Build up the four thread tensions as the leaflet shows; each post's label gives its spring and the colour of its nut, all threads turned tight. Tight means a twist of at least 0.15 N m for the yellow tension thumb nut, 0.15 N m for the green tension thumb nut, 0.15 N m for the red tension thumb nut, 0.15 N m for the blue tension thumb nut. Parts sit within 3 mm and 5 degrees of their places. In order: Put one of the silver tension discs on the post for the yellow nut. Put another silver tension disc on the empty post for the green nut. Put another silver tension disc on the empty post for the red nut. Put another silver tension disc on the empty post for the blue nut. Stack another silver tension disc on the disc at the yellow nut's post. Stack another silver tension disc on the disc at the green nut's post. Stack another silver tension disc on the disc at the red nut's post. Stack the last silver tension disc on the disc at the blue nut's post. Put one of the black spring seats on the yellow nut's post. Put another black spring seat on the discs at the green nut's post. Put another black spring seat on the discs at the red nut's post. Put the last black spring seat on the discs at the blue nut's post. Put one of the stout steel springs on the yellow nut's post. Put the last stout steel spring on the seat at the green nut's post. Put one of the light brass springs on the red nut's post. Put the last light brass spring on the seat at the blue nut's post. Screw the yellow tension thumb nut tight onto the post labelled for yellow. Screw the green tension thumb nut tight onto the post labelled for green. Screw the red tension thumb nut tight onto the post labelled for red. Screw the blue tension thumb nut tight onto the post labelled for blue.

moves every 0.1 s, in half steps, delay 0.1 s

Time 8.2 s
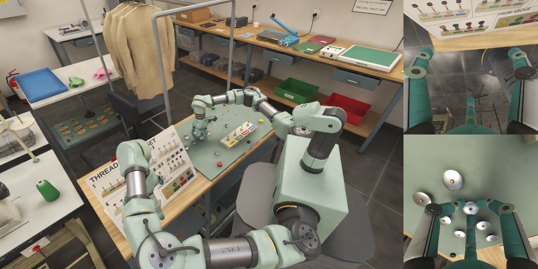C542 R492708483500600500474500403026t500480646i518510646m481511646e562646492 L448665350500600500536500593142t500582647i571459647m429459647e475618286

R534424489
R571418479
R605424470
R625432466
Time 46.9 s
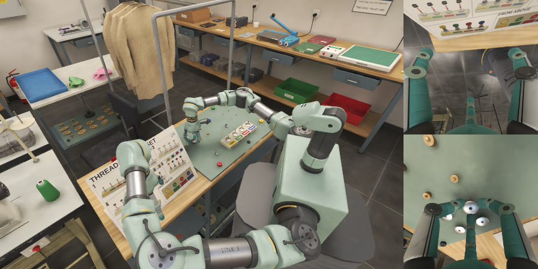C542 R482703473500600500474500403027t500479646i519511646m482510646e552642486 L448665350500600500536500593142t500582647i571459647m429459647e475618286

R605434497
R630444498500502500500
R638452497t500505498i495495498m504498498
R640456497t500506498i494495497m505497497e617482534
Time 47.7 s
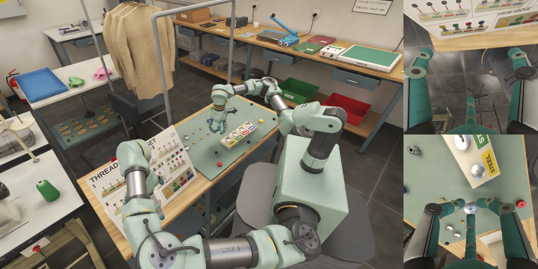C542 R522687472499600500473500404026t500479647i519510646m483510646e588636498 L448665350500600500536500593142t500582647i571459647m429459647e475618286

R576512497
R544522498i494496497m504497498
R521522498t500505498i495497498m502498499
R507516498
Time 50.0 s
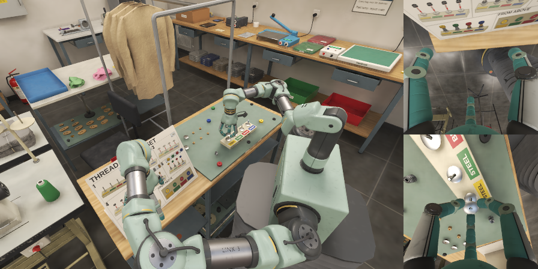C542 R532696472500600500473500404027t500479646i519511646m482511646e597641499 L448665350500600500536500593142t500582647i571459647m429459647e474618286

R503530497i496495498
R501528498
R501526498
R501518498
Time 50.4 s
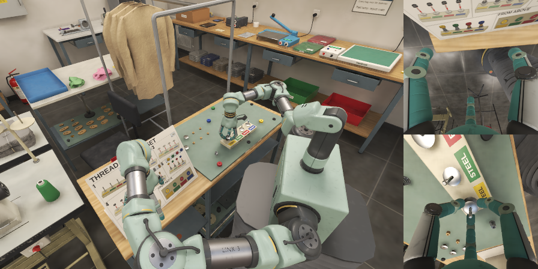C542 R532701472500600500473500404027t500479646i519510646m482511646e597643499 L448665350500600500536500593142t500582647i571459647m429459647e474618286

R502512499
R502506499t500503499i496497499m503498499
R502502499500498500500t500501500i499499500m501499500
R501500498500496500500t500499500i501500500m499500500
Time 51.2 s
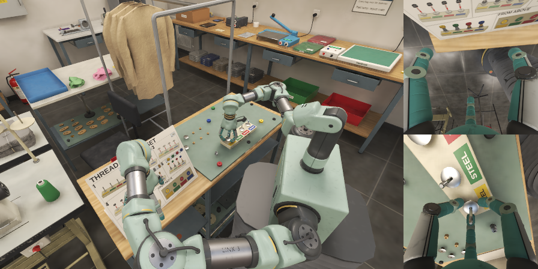C542 R532703472500600500474500403034t500475647i523512647m479512646e597644499 L448665350500600500536500593142t500582647i571459647m429459647e474618286

Rm495502500
Ri502502500
hold
R501482496t500499500
R501464496
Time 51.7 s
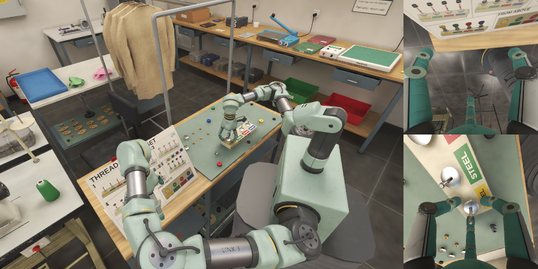C542 R532703472500600500474500403043t500471647i526515647m474514646e597644499 L448665350500600500536500593142t500582647i571459647m429459647e474618286

R499430498
R495404496
R463412491e456458495
R423442486e414458489
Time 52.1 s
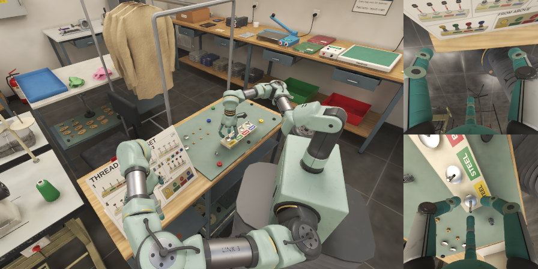C542 R531692472500600500474500403043t500470647i526515647m474514646e595639498 L448665350500600500536500593142t500582647i571459647m429459647e474618286

R387482479e382472484
R367506478
R364522475500502500500
R364526475
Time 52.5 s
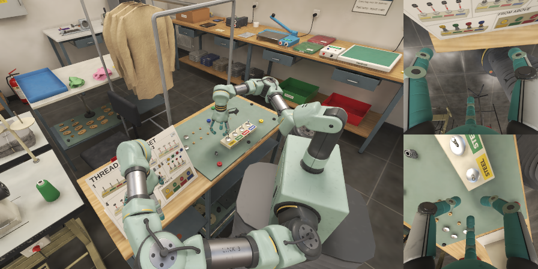C542 R514689469501600500474500403043t500470647i526515647m474514646e575636495 L448665350500600500536500593142t500582647i571459647m429459647e474618286

R364528475
R364528475
R366530475
R371530477501502502500
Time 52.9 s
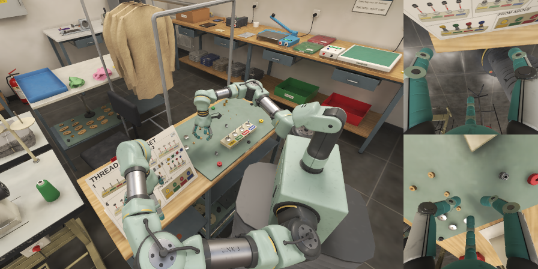C542 R491694466501600499474500404043t500470647i526515647m474514646e555637488 L448665350500600500536500593142t500582647i571459647m429459647e475618286

R389532480
R411536484
R441536489
R468536495
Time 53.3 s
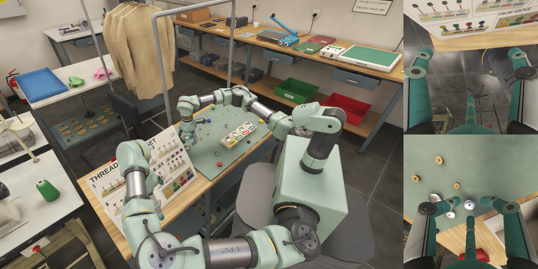C542 R473700463501600500473500404043t500470647i526515647m474514646e541640479 L448665350500600500536500593142t500582647i571459647m429459647e475618286

R488524499
R498514499
hold
R502500499
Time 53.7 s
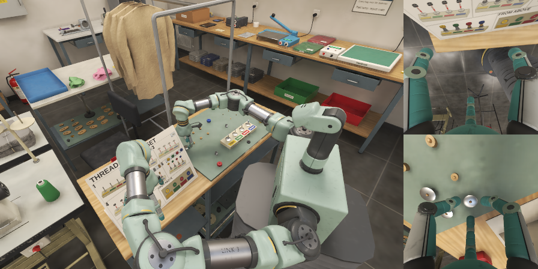C542 R470704462500600500473500404043t500470647i526515647m474514646e539643478 L448665350500600500536500593142t500582647i571459647m429459647e475618285

hold
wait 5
R504498501
hold
hold
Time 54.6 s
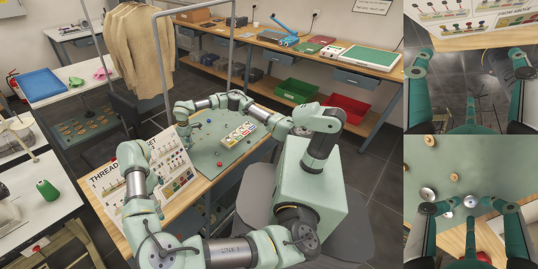C542 R470704462500600500473500404043t500470647i526515647m474514646e539643478 L448665350500600500536500593142t500582647i571459647m429459647e475618286

R502498499
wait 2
R502504499
R504512499
R504520499
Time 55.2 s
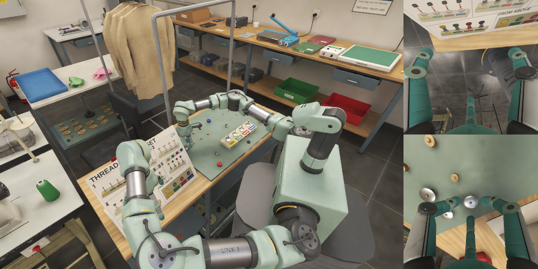C542 R470705462500600500473500404043t500470647i526515647m474514646e539643478 L448665350500600500536500593142t500582647i571459647m429459647e475618286

R504524499
R502520499
R502514501t500505500i496498500m503499501
R502506501500498500500t500511500i495497500m509495501
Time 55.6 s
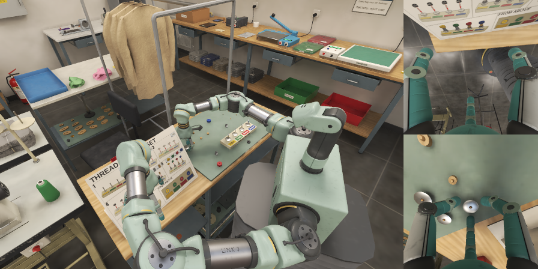C542 R470709463500600500473500404042t500471647i525514647m474514646e539646478 L448665350500600500536500593142t500582647i571459647m429459647e475618286

Rt500505500i495497500m509495500
R502498499500496500500t500506500i495497500m506497500
Rt500503500i495497500m503498500
Rt500504499i496498498m504498498
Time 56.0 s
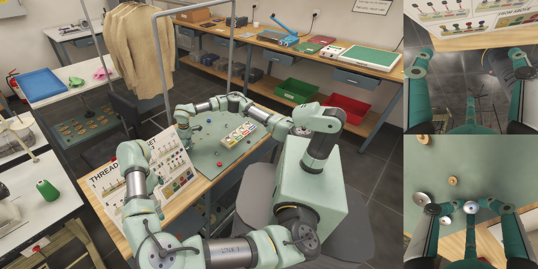C542 R470709463500600500474500403028t500478647i520512647m481511647e539646478 L448665350500600500536500593142t500582647i571459647m429459647e475618286

R502498499t500506497i493496496m509495495
hold
hold
Ri493497497m507496497
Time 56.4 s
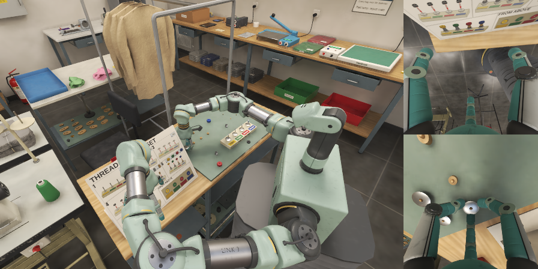C542 R470710463500600500475500403026t500479646i520511646m483510646e539646478 L448665350500600500536500593142t500582647i571459647m429459647e475618286

Rt500504498i495498498m505497498
R502494499
R502488499
R504470499
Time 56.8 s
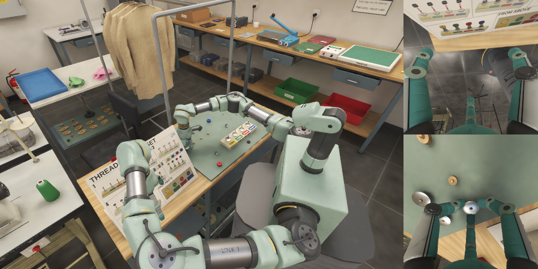C542 R470709463500600500475500403027t500479646i520511646m482510646e539646478 L448665350500600500536500593142t500582647i571459647m429459647e475618286

R510446501
R533430508
R570430518500502500500
R606440529
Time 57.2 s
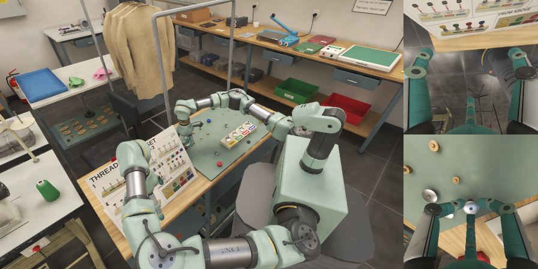C542 R474700464500600500474500403027t500479646i520511646m482510646e543640481 L448665350500600500536500593142t500582647i571459647m429459647e475618286

R627454537
R636460540
R637466538t500505498i493497497m507496497
R637466536t500506498i492496497m508495497
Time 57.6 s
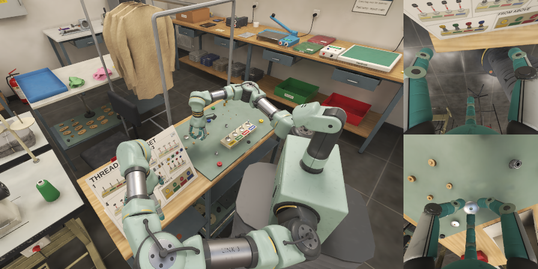C542 R495693470500600500474500404027t500479646i520511646m482510646e563637491 L448665350500600500536500593142t500582647i571459647m429459647e475618286

R637466536m508495496
R639468537
R639472539500502500500
R637476536
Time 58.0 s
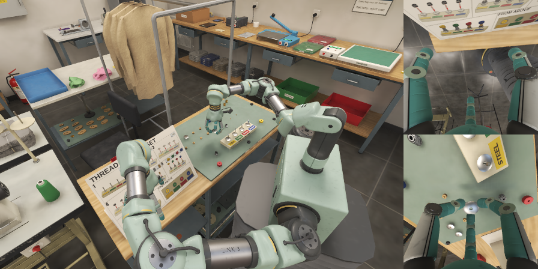C542 R517689476499600500474500404026t500479646i519511646m482510646e585636497 L448665350500600500536500593142t500582647i571459647m429459647e475618286

R634482535
R622492532i493497498m507496497
R602506528t500505498i494497498m506496497
R575518520t500504499i495498498m505497498
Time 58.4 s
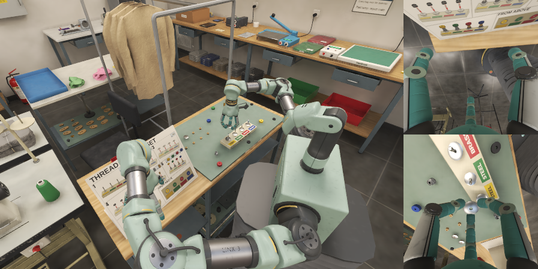C542 R538687482499600500473500404026t500479646i520511646m482510646e606640498 L448665350500600500536500593142t500582647i571459647m429459647e475618286

R545526509
R522524502
R506516500501500498500
hold
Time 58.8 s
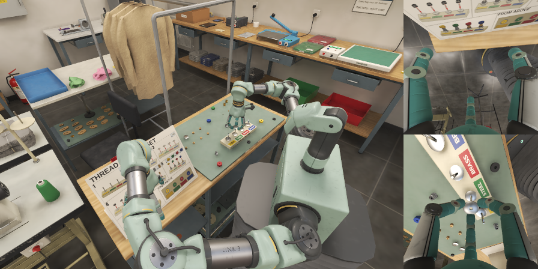C542 R543691484500600500473500404027t500479647i520512646m482510646e612643498 L448665350500600500536500593142t500582647i571459647m429459647e474618286

R501500498
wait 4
R499496496
hold
hold
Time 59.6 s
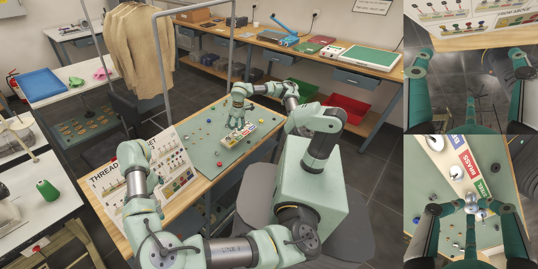C542 R543692484500600500473500404027t500479647i520512646m482510646e611642498 L448665350500600500536500593142t500582647i571459647m429459647e475618286

hold
hold
R501500496
R503502497
R503506497
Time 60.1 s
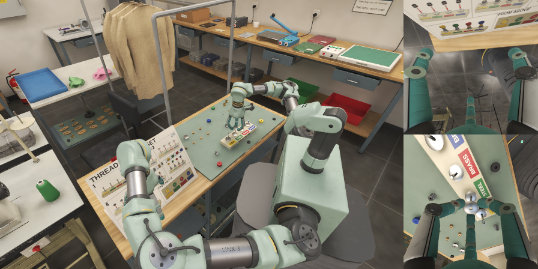C542 R543692483500600500473500404027t500479647i520512646m482510646e611643498 L448665350500600500536500593142t500582647i571459647m429459647e474618286

R502506499
R501506498
R501504498
hold
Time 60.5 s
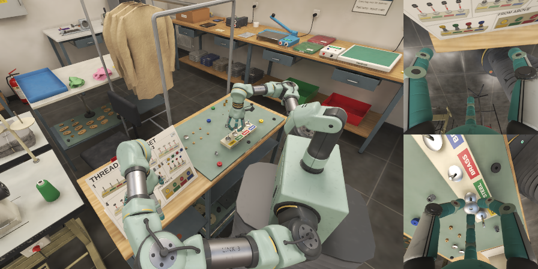C542 R543694483500600500473500404027t500479647i520512646m482510646e611643498 L448665350500600500536500593142t500582647i571459647m429459647e474618286

hold
hold
R501506498
R501514498
R501524498
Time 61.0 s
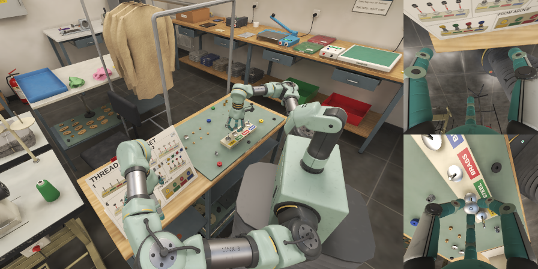C542 R543695483500600500473500404027t500479647i520512646m482510646e612643498 L448665350500600500536500593142t500582647i571459647m429459647e474618286

R501528496
R503530497
R501528498
R501524498
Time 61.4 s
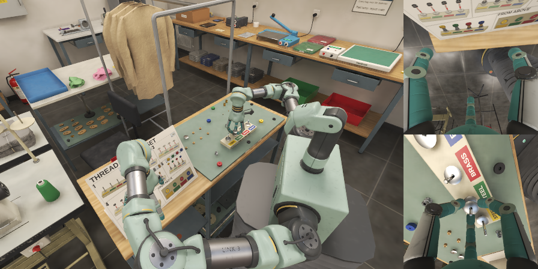C542 R543700483500600500473500404027t500479647i520512646m482510646e612645498 L448665350500600500536500593142t500582647i571459647m429459647e475618286

R501518498
R501512498
Ri497498499m504497498
Rt500501500i499499500m501499500
